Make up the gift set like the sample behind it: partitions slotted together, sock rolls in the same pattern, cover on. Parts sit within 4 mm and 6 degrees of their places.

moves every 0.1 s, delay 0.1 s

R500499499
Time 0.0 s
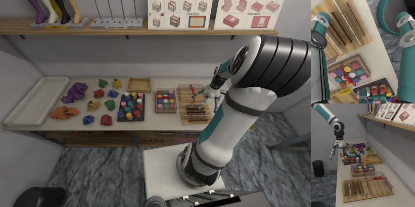C554 R588657374500600500401500484158t500410647i585472647m553573647r447573647l415472647e555533300

R500501499
R500507499e500507500
R500514499e500516499
R500521499e500522500
R501525499e501523502
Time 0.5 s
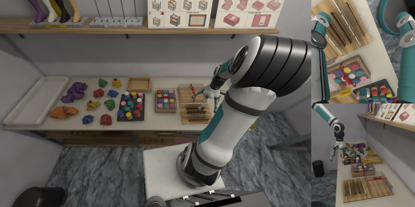C554 R588658374500600500401500484158t500410647i585472647m553573647r447573647l415472647e555533300

R501525499e501522502
R500523499e501522501
R500521499e500521500
R500520499e500521500
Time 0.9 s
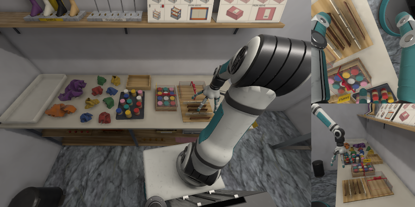C554 R589659374500600500401500484158t500410647i585472647m553573647r447573647l415472647e556533301

R500520499e500521500
R500520499e500521500
R500519499e500521499
R500520499e500521499
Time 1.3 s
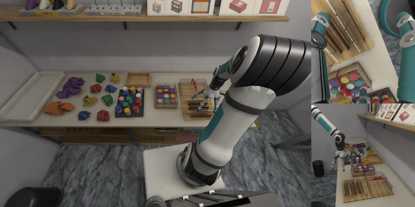C554 R588659374500600500401500484158t500410647i585472647m553573647r447573647l415472647e556533301

R500518499e499521498
R500512499e498518496
R500504499
hold
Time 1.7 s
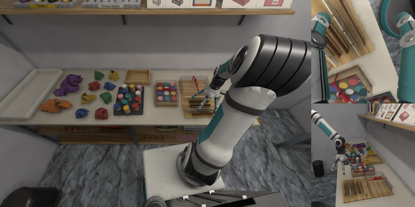C554 R588658374500600500401500484158t500410647i585472647m553573647r447573647l415472647e555533300

hold
hold
hold
hold
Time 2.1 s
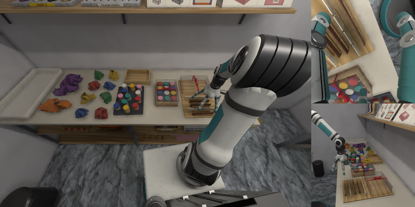C554 R588657374500600500401500484158t500410647i585472647m553573647r447573647l415472647e555533300

Ri505499498l495499498
Ri513496493l487496493
Ri519494489l481494489
Ri517494489l483494489
Ri512496491l488496491
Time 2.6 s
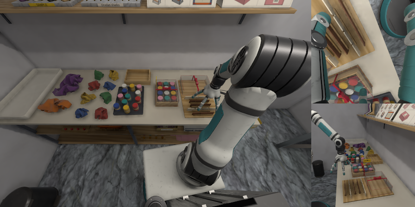C554 R588657374500600500401500484158t500410647i600468639m553573647r447573647l400468639e555533300

Ri509497492l491497492
Ri507498495l493498495
Ri504499497l496499497
R501500499500501500500t500502500m499499500r501499500
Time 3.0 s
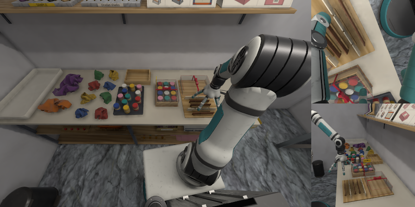C554 R588657374500600500401500484158t500410647i612464630m553573647r447573647l388464630e555533300

R501503500500504500500t500505500m497496500r503496500
R502505502500508500500t500508500m495493500r505493500
R503507503500512500500t500510500m494492500r506492500
R504508503500514500500t500510500m494492500r506492500
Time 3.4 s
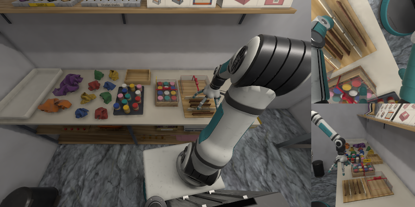C554 R589659375500600500400500492149t500417647i612464629m548567647r452567647l388464629e556533301

R503509503500514500500t500508500m494492500r506492500
R503509503501514500500t500505500m494492500r506492500
R503509503501514500500t500505500m494491500r506491500
R504508503500514500500t500506500m494491500r506491500
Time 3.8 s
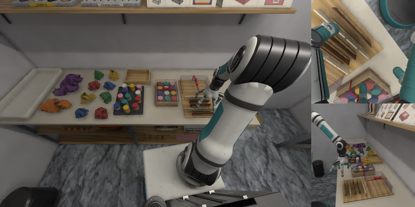C554 R590663376500600500401500513126t500427647i612464629m541557647r459557647l388464629e557535305

R503508503500514500500t500507500m494491500r506491500
R503508504500514500500t500508500m493491500r507491500
R503508504500514500500t500508500m493491500r507491500
R504508503500514500500t500508500m493491500r507491500
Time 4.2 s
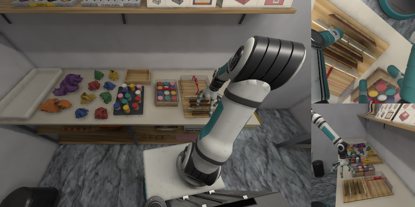C554 R592667378500600500406500533102t500436647i612464629m533546647r467546647l388464629e559537308

R504508503501514500500t500508500m493491500r507491500
R503508503501514500500t500508500m493491500r507491500
R503508503500514500500t500509500m493490500r507490500
R503508503500514500500t500510500m493490500r507490500
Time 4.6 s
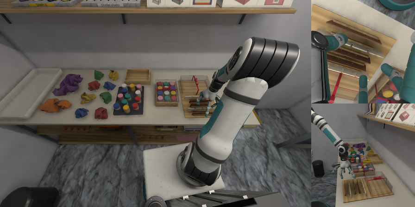C554 R593671380500600500415500553077t500447647i612464629m525535647r475535647l388464629e561539311

R503508503500514500500t500510500m493490500r507490500
R503508503500514500500t500511499m493491499r507491499
R503508503500514500500t500511499m493491499r507491499
R503509503500514500500t500511500m493491500r507491500
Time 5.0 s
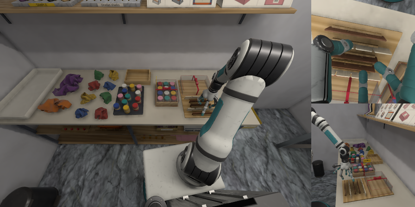C554 R595675382500600500430500571046t500462646i612464629m516522647r484522647l388464629e563542316

R504508503500514500500t500511500m494491500r506491500
R504508503500513500500t500511500m497496500r503496500
R503508503501514499500t500511500m497496499r503496499
R503508503501514499500t500511500
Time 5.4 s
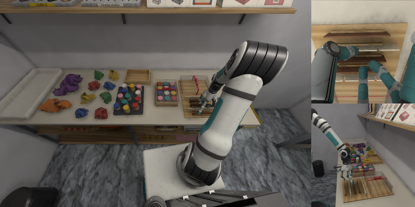C554 R596678384500600500443500582026t500474647i612464629m511515647r489515647l388464629e564544318

R503508503500514500500t500503498m497496498r503496498
R503508503500514500500t500511493i496501503m493489494r507489494l504501503
R503508503500514500500t500502500i501500500m500500501r500500501l499500500
R503508503500514500500t500503499i500499500m499498499r501498499l500499500
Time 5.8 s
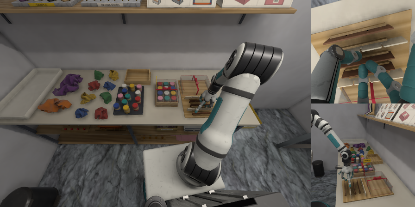C554 R597682385500600500462500592008t500485643i610464631m507508644r493508644l390464631e566546321

R504508504501514500500t500511495i497501503m493492494r507492494l503501503
R503508503501514500500t500497502i501500499m502503501r498503501l499500499
R503509503500514500500m502504502r498504502
R503510503500513500500t500494505m503507504r497507504
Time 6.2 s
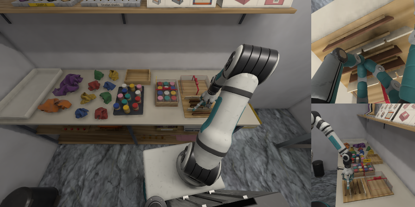C554 R599687387500600500485500599011t500485645i611464630m508509645r492509645l389464630e568550325

R503514502500511500500t500499502
R502515502500509500500m501502501r499502501
R501510501500505500500
R500503500
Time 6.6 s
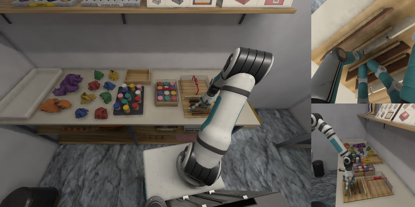C554 R600692388500600499497500600016t500484647i613464629m509513647r491513647l387464629e570553327

hold
hold
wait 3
R499498498
hold
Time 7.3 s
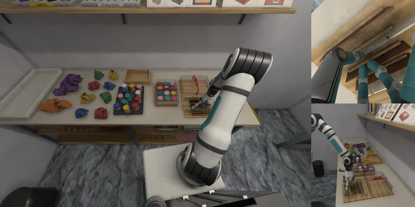C554 R600692388500600500498500600016t500484647i613464629m510513647r490513647l387464629e570553328

hold
hold
R500508499
R500516499t500502500m499499500r501499500
R500519499t500506500m497496500r503496500
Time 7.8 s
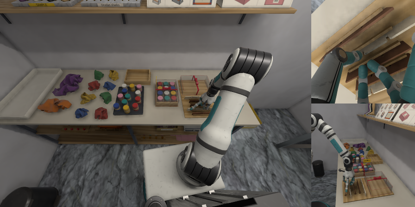C554 R600693388500600500498500600016t500484647i613464629m510513647r490513647l387464629e570554328

R500516499501500500500
R499510498t500506500m497496500r503496500
Rt500506500m497496500r503496500
Rt500506500m496495500r504495500
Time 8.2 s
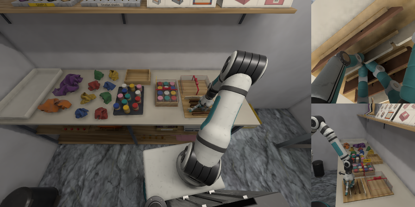C554 R599701388500600500498500600006t500491647i613464629m507509647r493509647l387464629e572557331

R500499499t500502498m498497499r503497499
R500497499t500507495i498500502m495494495r505494495l502500502
R500487499t500512491i494502505m493491492r507491492l506502505
R500473499t500512493m493492493r506492493
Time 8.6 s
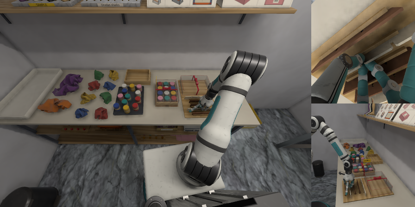C554 R599700388500600500498500600003t500491647i613464629m507508648r494508648l387464629e572557331

R500460499t500509495i494502505m495494495r505494495l506502505
R499452499t500508496i494502505r505495496l506502505
R497449501t500507496i494502505m496495496l506502505
R493452505i494502504m496495497r504495497l506502504
